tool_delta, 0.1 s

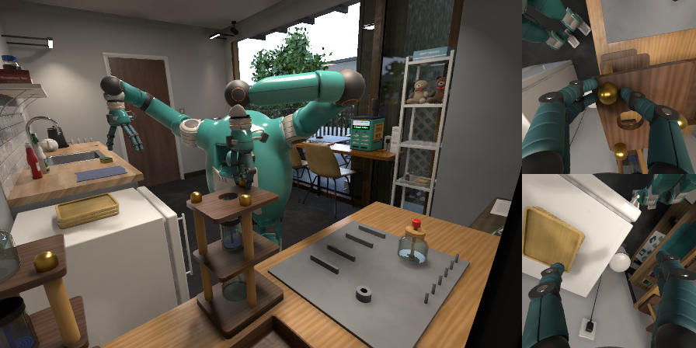R -557 158 1002, -1 100 0, 95 1 -31, 126, tips 0 -75 146, 12 74 147, -12 74 147. L -57 218 680, 0 100 0, 46 0 -89, 33, tips 0 26 146, 12 -24 146, -12 -24 146. Base. Camera 1315, -1 28 96, 100 5 0

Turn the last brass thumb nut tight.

L500500500500500445501i500500500m500500500 B500500500
